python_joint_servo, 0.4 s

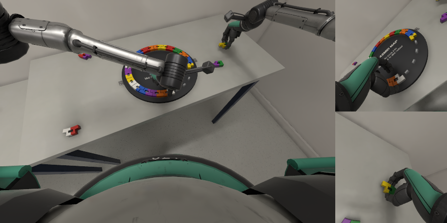R joints 92 44 -103 59 80 -40 26, 690 -337 41, 1 1 -100, 100 -3 1, 25, tips 15 28 124, 23 68 125, 7 67 125, -10 42 56, -22 41 51. L joints 99 19 -108 118 51 -90 117, 408 -16 53, 0 1 -100, -98 -22 -1, 46, tips 15 -17 124, 24 -78 125, 7 -78 125, -10 -40 66, -21 -39 59. Torso joints 274. Base. Head -2 58. Camera 107 -4 447, 44 -2 -90, -4 -100 0
right.servo_j([1.605, 0.765, -1.797, 1.031, 1.405, -0.698, 0.445])
right.gripper.move(0.025)
right.move_thumb(0.015, 0.028, 0.124)
right.move_index(0.023, 0.068, 0.125)
right.move_middle(0.007, 0.067, 0.125)
right.move_ring(-0.010, 0.042, 0.056)
right.move_little(-0.022, 0.041, 0.051)
left.servo_j([1.731, 0.327, -1.889, 2.057, 0.890, -1.565, 2.043])
left.gripper.move(0.046)
left.move_thumb(0.015, -0.017, 0.124)
left.move_index(0.024, -0.078, 0.125)
left.move_middle(0.007, -0.078, 0.125)
left.move_ring(-0.010, -0.040, 0.066)
left.move_little(-0.021, -0.039, 0.059)
torso.move(0.274)
base.move(0.000, 0.000, 0.000)
head.move(-0.044, 1.017)

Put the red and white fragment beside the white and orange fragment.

right.servo_j([1.717, 0.780, -1.822, 1.406, 1.007, -1.134, 1.327])
right.gripper.move(0.010)
right.move_thumb(0.017, 0.049, 0.118)
right.move_index(0.022, 0.057, 0.122)
right.move_middle(0.006, 0.057, 0.121)
right.move_ring(-0.011, 0.042, 0.056)
right.move_little(-0.021, 0.041, 0.052)
left.servo_j([1.854, 0.728, -1.964, 2.337, 0.819, -1.203, 1.546])
left.gripper.move(0.047)
left.move_index(0.023, -0.077, 0.125)
left.move_ring(-0.010, -0.040, 0.065)
left.move_little(-0.022, -0.039, 0.059)
torso.move(0.275)
